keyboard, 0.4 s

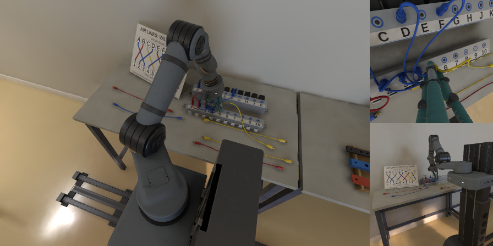R 183 733 614, 33 94 3, 93 -33 19, 19. Base. Camera 800, 0 82 57, 100 0 0

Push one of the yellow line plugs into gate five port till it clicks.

> d9 f1 w2 k2 j15 z13
